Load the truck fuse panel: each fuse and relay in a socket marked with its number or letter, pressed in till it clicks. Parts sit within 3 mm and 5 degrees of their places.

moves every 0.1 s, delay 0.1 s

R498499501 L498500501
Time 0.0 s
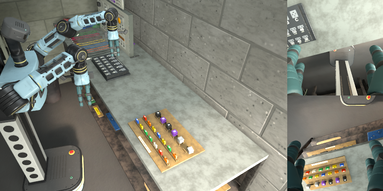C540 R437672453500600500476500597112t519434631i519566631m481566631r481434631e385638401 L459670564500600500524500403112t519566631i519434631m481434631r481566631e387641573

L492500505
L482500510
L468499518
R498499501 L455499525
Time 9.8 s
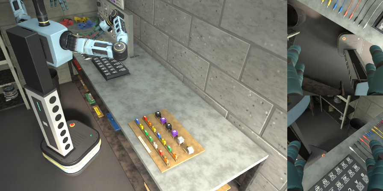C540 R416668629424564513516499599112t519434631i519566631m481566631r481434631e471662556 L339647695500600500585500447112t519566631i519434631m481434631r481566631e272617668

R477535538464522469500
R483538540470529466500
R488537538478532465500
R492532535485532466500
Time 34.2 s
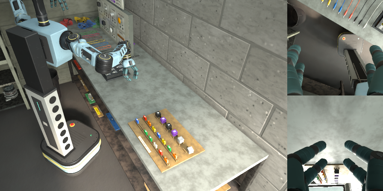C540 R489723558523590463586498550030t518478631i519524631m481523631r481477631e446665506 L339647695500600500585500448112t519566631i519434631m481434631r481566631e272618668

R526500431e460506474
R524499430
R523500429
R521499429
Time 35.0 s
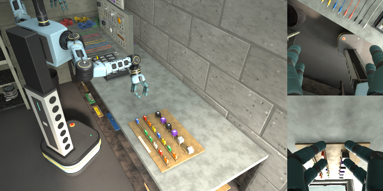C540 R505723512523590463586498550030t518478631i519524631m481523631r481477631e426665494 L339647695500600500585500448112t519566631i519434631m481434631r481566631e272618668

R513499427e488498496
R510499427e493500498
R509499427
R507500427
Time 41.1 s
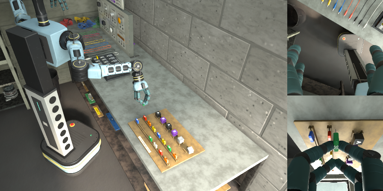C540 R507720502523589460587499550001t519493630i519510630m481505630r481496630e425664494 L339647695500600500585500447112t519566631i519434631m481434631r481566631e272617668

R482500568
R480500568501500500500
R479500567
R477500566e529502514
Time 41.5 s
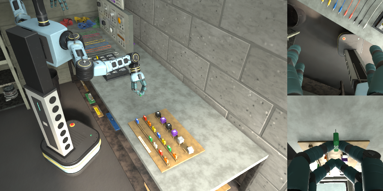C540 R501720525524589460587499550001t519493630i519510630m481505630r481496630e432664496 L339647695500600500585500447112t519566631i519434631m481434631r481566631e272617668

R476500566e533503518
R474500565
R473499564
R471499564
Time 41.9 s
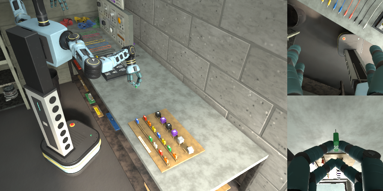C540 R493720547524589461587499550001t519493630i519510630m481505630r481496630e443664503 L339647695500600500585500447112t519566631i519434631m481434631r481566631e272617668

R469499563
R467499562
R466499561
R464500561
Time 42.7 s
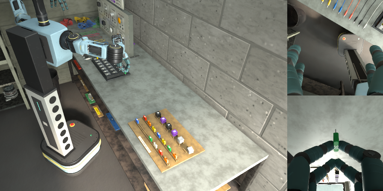C540 R471720587525589461586498551001t519493630i519510630m481505630r481496630e468657537 L339647695500600500585500447112t519566631i519434631m481434631r481566631e272617668

R457499556e514485572
R456499555e507488574
R455500554e501491571
R454500553e494496572
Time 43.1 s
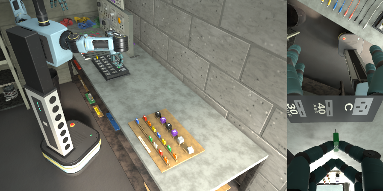C540 R457720606525589461586498551001t519493630i519510630m481505630r481496630e471653562 L339647695500600500585500447112t519566631i519434631m481434631r481566631e272617668

R453500552502500501500e488498569
R451499551e483499566
R450500550e477500565
R449500548
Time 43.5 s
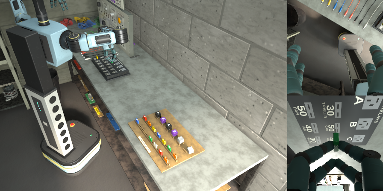C540 R441720623525589462586498551001t519493630i519510630m481505630r481496630e466652584 L339647695500600500585500447112t519566631i519434631m481434631r481566631e272617668

R450500546
R453501541
R458502536501500500500
R465504529
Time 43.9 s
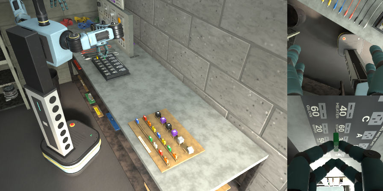C540 R425720638524589462586498551001t519493630i519510630m481505630r481496630e456654602 L338647696500600500585500447112t519566631i519434631m481434631r481566631e272617668

R472505523
R480506515
R487506510
hold
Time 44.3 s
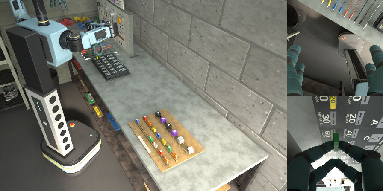C540 R416722646525589462586498551001t519493630i519510630m481505630r481496630e449656609 L338647696500600500585500447112t519566631i519434631m481434631r481566631e272617668

hold
hold
R500500499
Rt500528481i500457464
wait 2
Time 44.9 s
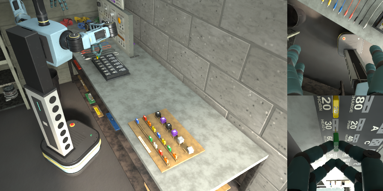C540 R415723647525589462586498551001t519493630i519510630m481505630r481496630e449656610 L338647696500600500585500447112t519566631i519434631m481434631r481566631e272617668

hold
R501500497
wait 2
R501500498
hold
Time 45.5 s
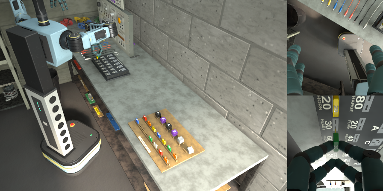C540 R415723647525589462586498551001t519493630i519510630m481505630r481496630e449656610 L338647696500600500585500447112t519566631i519434631m481434631r481566631e272617668

hold
R500506499
R501511499
R501515499e498503502
R501515499501500500500e498504502
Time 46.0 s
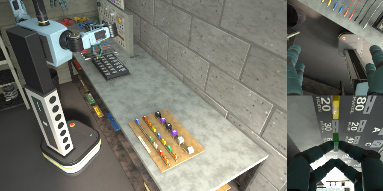C540 R415726647525589462586498551001t519493630i519510630m481505630r481496630e449658610 L338647696500600500585500447112t519566631i519434631m481434631r481566631e272618668

R500512498
R500509498
R501507498
R501507499
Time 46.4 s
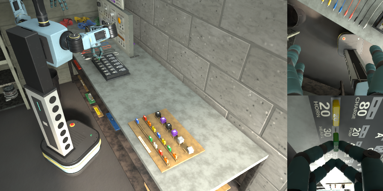C540 R415730647525590463586497551001t519493630i519510630m481505630r481496630e448659610 L338647696500600500585500448112t519566631i519434631m481434631r481566631e272618668

R500508499
R500509499
hold
R501505498
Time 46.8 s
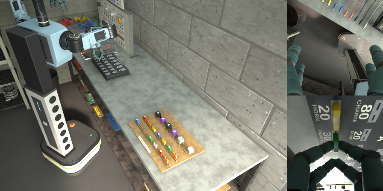C540 R415732647524590463586497551001t518493630i519510630m481505630r481496630e448660610 L338647695500600500585500447112t519566631i519434631m481434631r481566631e272618668

hold
hold
hold
R501506499
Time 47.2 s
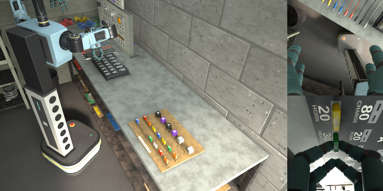C540 R415732647524590464586497551001t518493630i519510630m481505630r481496630e448660610 L338647695500600500585500447112t519566631i519434631m481434631r481566631e272618668

R501509498
R501512498
R501512497
R502512497t500529480i500458465
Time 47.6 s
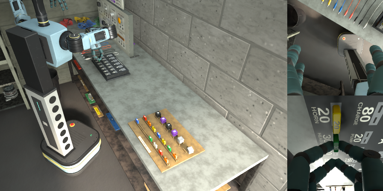C540 R415733647525590464586497551001t518493629i519510630m481505630r481496630e448661610 L338647695500600500585500447112t519566631i519434631m481434631r481566631e272618668

hold
R502507498
R501502498
R501499499
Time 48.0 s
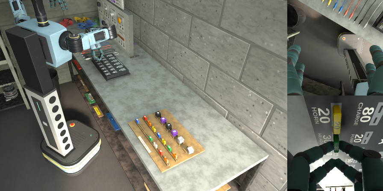C540 R415733647524590464586497551001t518493629i519511630m481505630r481496630e448661610 L338647695500600500585500447112t519566631i519434631m481434631r481566631e273618668

R501497499
R501497499499500500500
hold
hold
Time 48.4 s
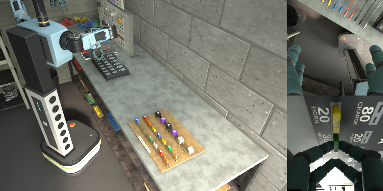C540 R415733647524590463586498551001t518493629i519511630m481505630r481496630e448661610 L338647696500600500585500447112t519566631i519434631m481434631r481566631e272618668

R500499499t500523486i500465477m500468475r500532475
Rt500508496i500487494m500488493r500512493
Rt500499500i500501500m500501500r500499500
R500497499t500497500i500503500m500503500r500497500
R500492499t500496500i500505500m500505500r500496500
R501485497t500482500i500517500m500518500r500482500
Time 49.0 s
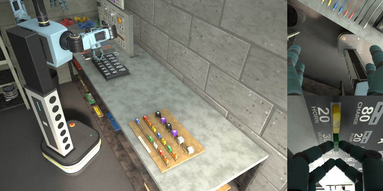C540 R415733647524590463586498551008t518490630i519514631m481508630r481493631e448660610 L338647696500600500585500447112t519566631i519434631m481434631r481566631e272618668

R507478492t500482501m500519501r500481501
R515474484t500487500i500509500
R528477472t500496500r500492500e526483472
R538483461e533485460
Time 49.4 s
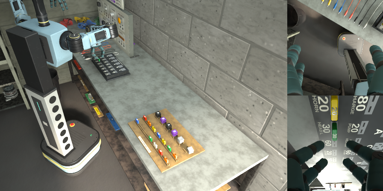C540 R418725644524590463586497551038t518473630i519527631m481525631r481475631e453656605 L338647696500600500585500447112t519566631i519434631m481434631r481566631e272618668

R546491453t500500501e535487451
R548496449
R549498447499501500500
R549499446
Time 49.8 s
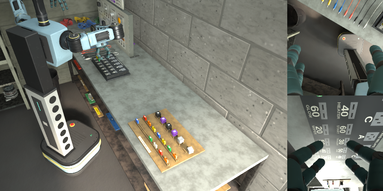C540 R433722629524590464586497551039t518473631i519527631m481527631r481473631e465653587 L339647695500600500585500447112t519566631i519434631m481434631r481566631e272618668

R549500445
R548500445
R547500444
R546500444
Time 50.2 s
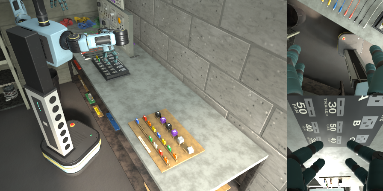C540 R450722612523590464587498550038t518473631i519527631m481527631r481473631e471653563 L339647695500600500585500447112t519566631i519434631m481434631r481566631e272618668

R546500443
R545500443
R545500443499501499500
R544501442
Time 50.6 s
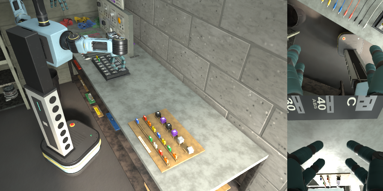C540 R465722594523590464587498550038t518473631i519527631m481527631r481473631e468657538 L339647695500600500585500447112t519566631i519434631m481434631r481566631e272618668

R544500441
R543500440
R542500440e465512451
R541500439498500499500e465513458
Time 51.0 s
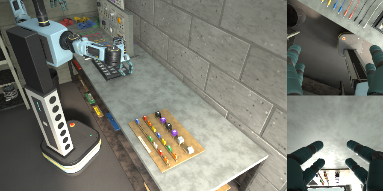C540 R480722575523590463587498549038t518473631i519527631m481527631r481473631e458661518 L339647695500600500585500447112t519566631i519434631m481434631r481566631e272618668

R541500439e466512464
R540500439e468509470
R540500439e471506475
R539500438e474505480
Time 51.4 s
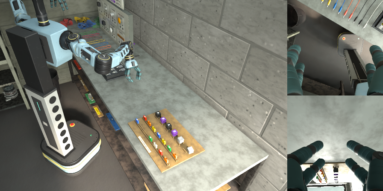C540 R494722555523590463587498549038t518473631i519527631m481527631r481473631e447665506 L339647695500600500585500447112t519566631i519434631m481434631r481566631e272618668

R538500437499501499500
R538499437
R537499436
R536499436e489501493
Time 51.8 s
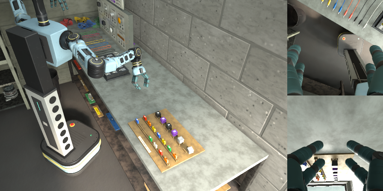C540 R508722535523590462588498548038t518473631i519527631m481527631r481473631e441665502 L339647695500600500585500447112t519566631i519434631m481434631r481566631e272617668

R535499436e494500496
R535499435e498502499
R534499435
R533499435499500498500
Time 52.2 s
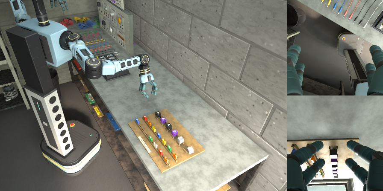C540 R520722514522590462588498548038t518473631i519527631m481527631r481473631e440665501 L339647695500600500585500447112t519566631i519434631m481434631r481566631e272617668

R532500435
R531500436
R528503440498500499500
R525507447
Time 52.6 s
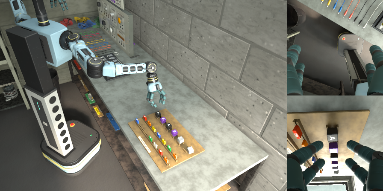C540 R531723493523590462588498548038t518473631i519527631m481527631r481473631e444664504 L339647695500600500585500447112t519566631i519434631m481434631r481566631e272617668

R519512458
R514515468
R508515479
R504513488
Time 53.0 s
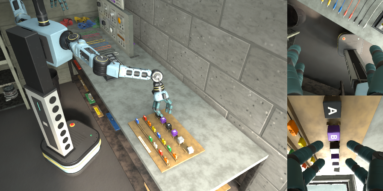C540 R538728480523589462588498548038t518473631i519527631m481527631r481473631e451665510 L339647695500600500585500447112t519566631i519434631m481434631r481566631e272617668

hold
R500503498
hold
hold
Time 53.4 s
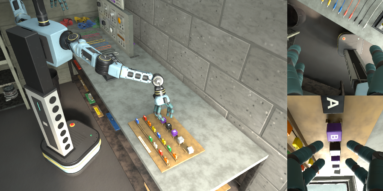C540 R539731478523589461588498548038t518473631i519527631m481527631r481473631e452665511 L339647695500600500585500447112t519566631i519434631m481434631r481566631e272617668

hold
hold
hold
R497498500
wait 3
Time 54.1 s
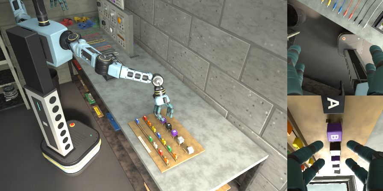C540 R538730478524589461588498548038t518473631i519527631m481527631r481473631e451665510 L339647695500600500585500447112t519566631i519434631m481434631r481566631e272617668

hold
R499506500499500500500
R499512501498499501500e504506505
R499514501
R499512501
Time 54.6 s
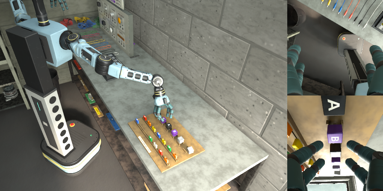C540 R538733478523589460587499549038t518473631i519527631m481527631r481473631e452666511 L339647695500600500585500447112t519566631i519434631m481434631r481566631e272617668

R498507500
R498503499
hold
hold
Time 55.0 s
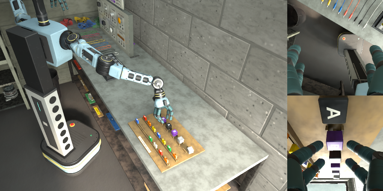C540 R538736478523588459587500549038t518473631i519527631m481527631r481473631e453667512 L339647695500600500585500447112t519566631i519434631m481434631r481566631e272617668

hold
Rt500506500i500495500m500493500r500506500
Rt500505500i500497501m500497500r500503500
Rt500510497i500486497m500485496r500515496
Rt500505500i500496500m500495500r500504500
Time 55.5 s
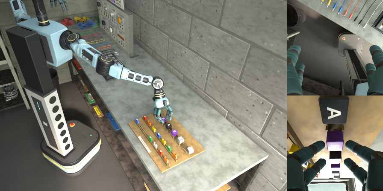C540 R538736478523588459587500549030t518477631i519524631m481523631r481476631e453667512 L339647695500600500585500447112t519566631i519434631m481434631r481566631e272617668

Rt500504500i500496500m500496500r500504500
Rt500498501i500502501m500499502r500501502
Rt500510496i500482494m500484494r500516494
Rt500522489i500465481m500467481r500532482
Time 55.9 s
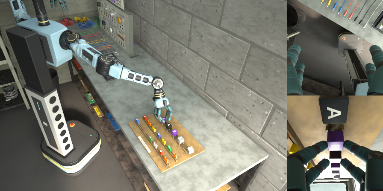C540 R538736478523588459587500549025t518480631i519521631m481516631r481483631e453667512 L339647695500600500585500447112t519566631i519434631m481434631r481566631e272617668

Rt500530484i500457471m500462471r500538472
Rt500526486i500460474m500474480r500526481
Rt500526487i500460475m500475482r500525483
Rt500525488i500461476m500476483r500524484
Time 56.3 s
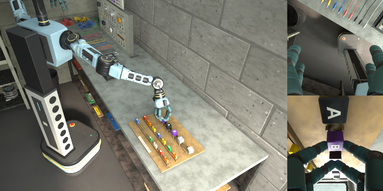C540 R538736478523588459587500549020t518483629i519518630m481504626r481495626e453667512 L339647695500600500585500447112t519566631i519434631m481434631r481566631e272617668

Rm500476484
R498494500i500462477
R499488500t500524489m500477485r500523485
R498480500
R498475500i500463479r500523486
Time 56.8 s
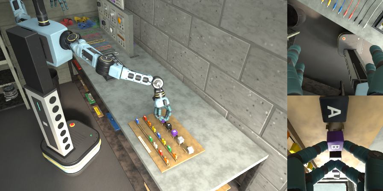C540 R538734478523589460587500549020t518483629i519519630m481504626r481494626e452666511 L339647695500600500585500447112t519566631i519434631m481434631r481566631e272617668

R498474500t500523490m500478485r500522486
R499477499
R499484499i500464479m500479486
Rt501522490i500465480r500521487
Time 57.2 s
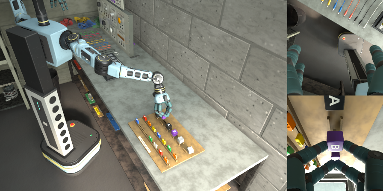C540 R538726478523589460587500549020t518482630i519518630m481504626r481494626e450665509 L339647695500600500585500447112t519566631i519434631m481434631r481566631e272617668

hold
Ri500465481m500480487r500520488
hold
Rt499522491
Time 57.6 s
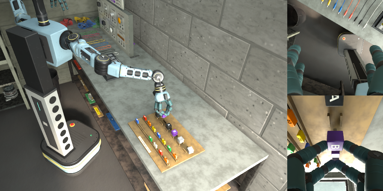C540 R538725478523589460587500549020t519482630i519519630m481504626r481494626e450664509 L339647695500600500585500447112t519566631i519434631m481434631r481566631e272617668

R497495503t499529485i500457470m500471478r500529478
R495488507t500530484i500455468m500470476r500531476
R490483517t500530483i500455467m500469475r500531475
R483483529
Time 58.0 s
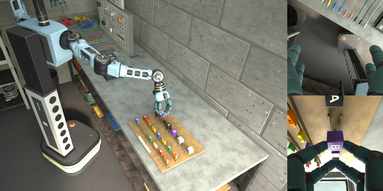C540 R538723479523588459587500549019t519483630i519518630m481504626r481495626e448664507 L339647695500600500585500447112t519566631i519434631m481434631r481566631e272617668

R477486541
R471490551
R468494558e481502487
R466497562e486504491
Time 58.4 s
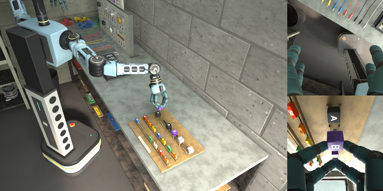C540 R530718493524588459587499549019t518483629i519518630m481504626r481495626e441663502 L339647695500600500585500447112t519566631i519434631m481434631r481566631e272617668

R466499563501499501500
R465499563
R465500564
R465500564e506502504
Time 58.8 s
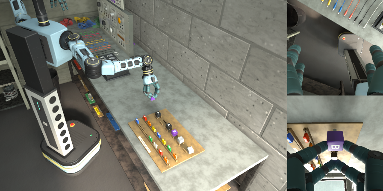C540 R519718514524588459587499550019t518483629i519518630m481504626r481495626e439664500 L339647695500600500585500447112t519566631i519434631m481434631r481566631e272617668

R465500564
R465500563
R465500563
R465500563
